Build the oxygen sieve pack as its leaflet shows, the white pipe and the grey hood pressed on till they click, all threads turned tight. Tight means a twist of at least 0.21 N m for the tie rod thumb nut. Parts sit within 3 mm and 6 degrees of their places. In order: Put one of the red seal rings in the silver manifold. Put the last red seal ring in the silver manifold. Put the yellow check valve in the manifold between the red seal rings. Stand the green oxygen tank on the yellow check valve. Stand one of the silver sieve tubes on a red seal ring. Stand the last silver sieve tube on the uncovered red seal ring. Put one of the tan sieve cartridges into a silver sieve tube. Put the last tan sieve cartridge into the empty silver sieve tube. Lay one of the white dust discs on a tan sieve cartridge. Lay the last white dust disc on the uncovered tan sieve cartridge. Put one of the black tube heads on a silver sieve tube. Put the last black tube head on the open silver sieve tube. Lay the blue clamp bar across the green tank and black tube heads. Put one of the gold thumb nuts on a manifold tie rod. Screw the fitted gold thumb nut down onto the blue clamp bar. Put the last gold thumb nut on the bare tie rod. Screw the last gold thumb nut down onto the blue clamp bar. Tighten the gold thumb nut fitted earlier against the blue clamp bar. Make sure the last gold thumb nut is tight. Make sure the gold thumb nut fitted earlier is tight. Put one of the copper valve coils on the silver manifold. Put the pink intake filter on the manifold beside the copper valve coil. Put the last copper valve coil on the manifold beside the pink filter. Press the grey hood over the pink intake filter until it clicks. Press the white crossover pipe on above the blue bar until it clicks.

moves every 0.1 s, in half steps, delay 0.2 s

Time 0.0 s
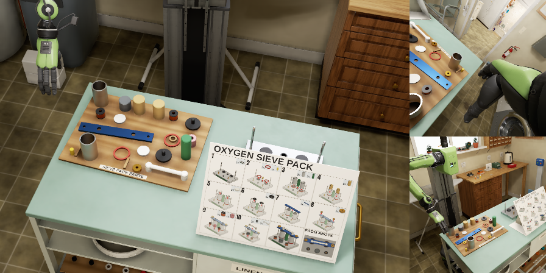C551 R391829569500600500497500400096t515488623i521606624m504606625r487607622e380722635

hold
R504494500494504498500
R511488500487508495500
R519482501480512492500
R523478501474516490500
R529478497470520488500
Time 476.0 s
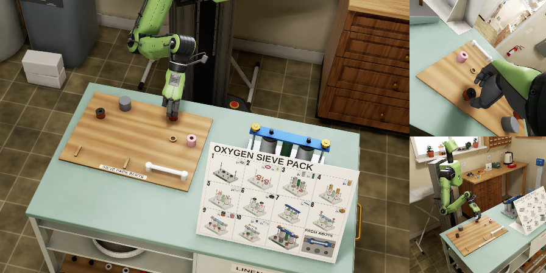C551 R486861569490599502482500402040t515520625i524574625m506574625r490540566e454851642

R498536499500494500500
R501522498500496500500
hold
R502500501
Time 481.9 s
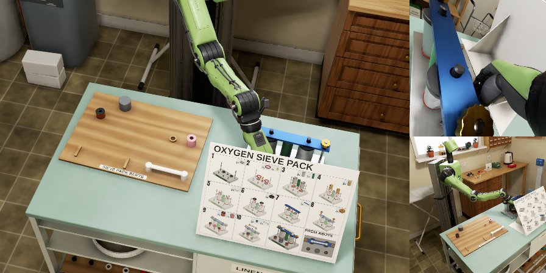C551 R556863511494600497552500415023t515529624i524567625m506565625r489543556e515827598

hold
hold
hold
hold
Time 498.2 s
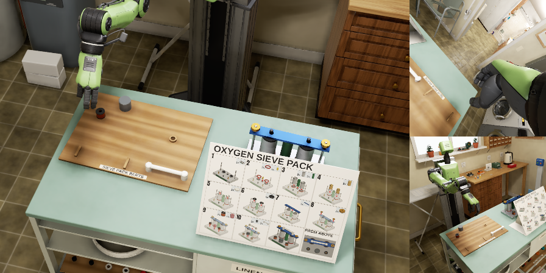C551 R428800522482598500500500400037t515521624i524573626m507573625r490540566e452782610

R496526533
R494538541498502499500
R493556549499504497500
R494568553499506497500
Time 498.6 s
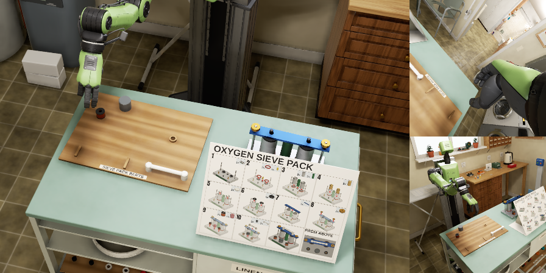C551 R428804527482598500500500400040t515519624i524574626m507574625r490540566e452794612

R493578555497508497500
R493582555496508499500
R493586555497510497500
R493586555495512496500
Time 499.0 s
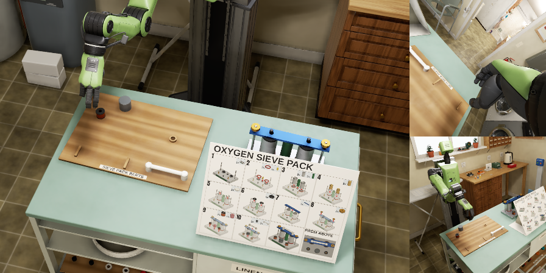C551 R426818538484599498495497400040t515519624i524574626m507574625r490540566e453815620

R493586555495514496500
R493584555495514496500
R493586555496514499500
R492584557496514499500
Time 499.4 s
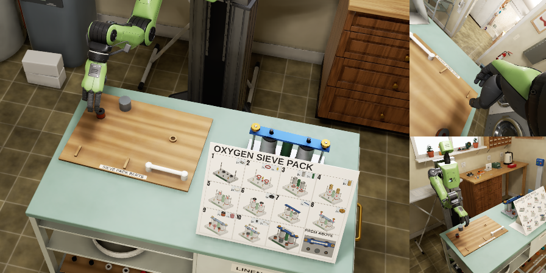C551 R425836550486599495486493401040t515519624i524574626m507574625r490540566e456833633

R491582559496514499500
R493574560496514499500
R493558555498512499500
R495538545498510499500
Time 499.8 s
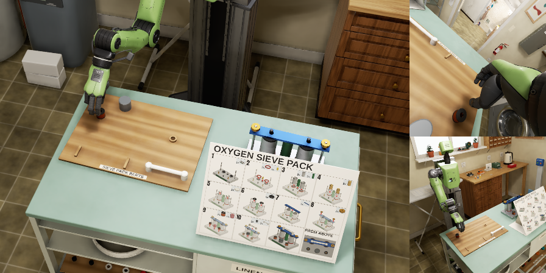C551 R423854562487599493476490403040t515519624i524574626m507574625r490540566e458846649

R496518526
R498506510
hold
hold
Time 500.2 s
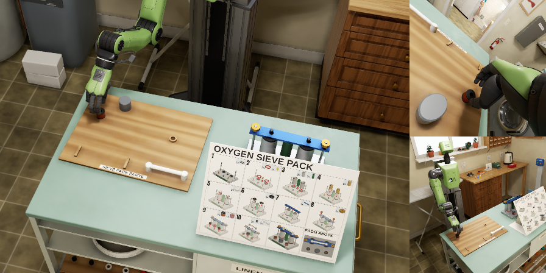C551 R422861570487599493470489405040t515519624i524574626m507574625r490540566e459850656

R500514500
R500530500
R500540500
R500538500
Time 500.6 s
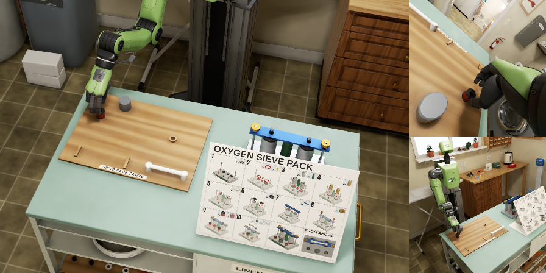C551 R422863570487599493470489405040t515519624i524574626m507574625r490540566e459851657

R500524500
hold
R500500500500500500500
hold
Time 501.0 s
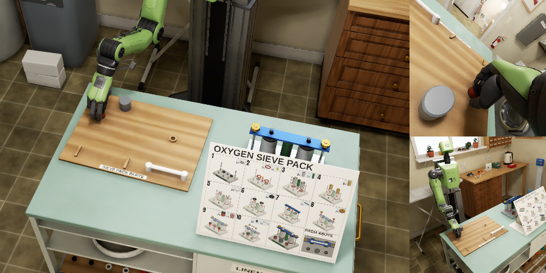C551 R422869570487599493470489405040t515519624i524574626m507574625r490540566e460852658

Rt500505500i500495500m500496500
Ri500494500
Rt500505500i500494500m500495500
Rt500504500i500494500m500495500
Rt500504500i500494500m500495500
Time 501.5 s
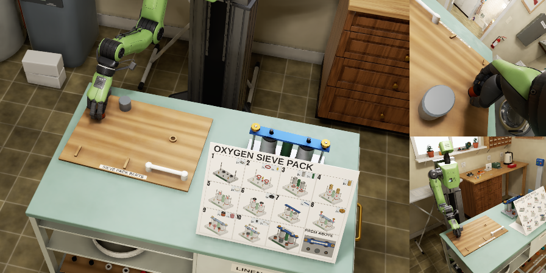C551 R422869570487599493470490405031t515524624i524568626m507570625r490540566e460852658

Rt500504500i500494500m500495500
Rt500499500i499499499m500495500
Rt500502500i499497499m499500500
Rt500508498i499495499m500499499r500500499
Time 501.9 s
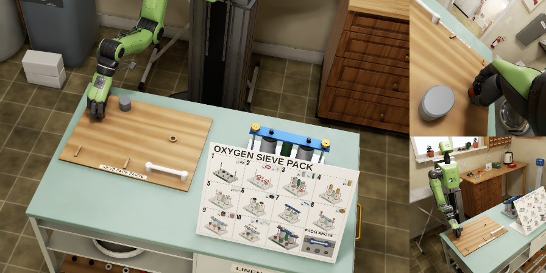C551 R422869570487599493470490405025t515525625i524565626m507565625r490540566e460852658

Rt501514496i499493498m500497498r500500497
Rt501514496i499492498m500495498
Rt501513497r500500497
Rt501513497i499491498m500494498r500500497
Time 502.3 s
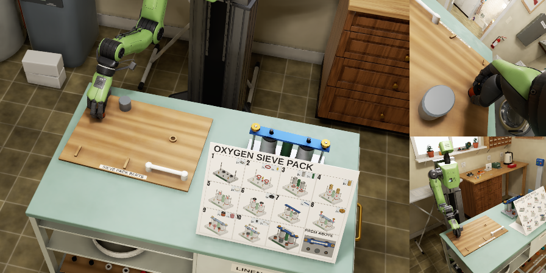C551 R422869570487599493470490405023t515527624i524564626m506565625r490540563e460852658

hold
Rr500500497
R500496500
R500476500r500501497
R500452500
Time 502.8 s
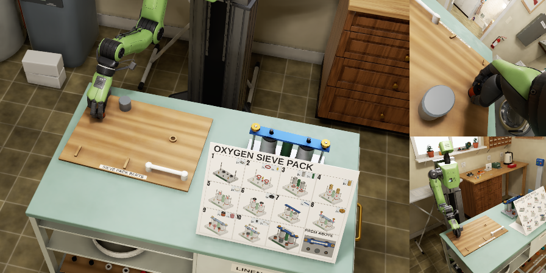C551 R422869570487599493470490405023t515527624i525563626m506565625r490540559e460851658

R500426500
R500410500t502515496r500501499
R500402500
R500402500r500501499
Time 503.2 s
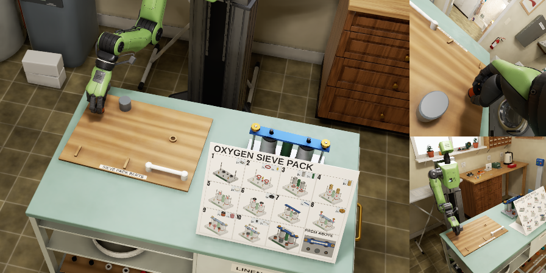C551 R422858570487599493470489405023t515527624i525563626m507564625r490541557e458849653

R500402500
R500404500
R500414500
R500432500
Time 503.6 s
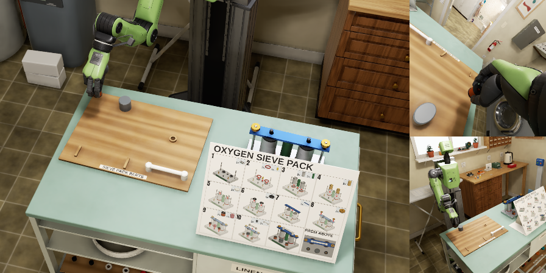C551 R422837570487599493470489405022t515527624i525563626m507564625r490543556e453841643

R500460500
hold
hold
hold
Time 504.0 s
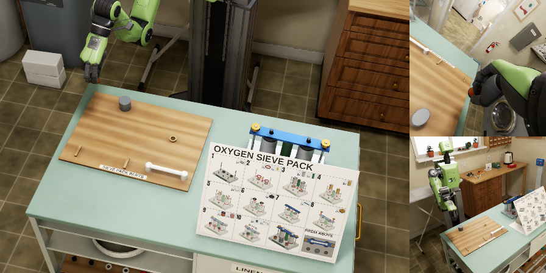C551 R422825570487599493470489405022t515527624i525563626m507564625r490543556e451836638

hold
B500500501
B502500508
B505500523
R501500496 B509500540
B512501554
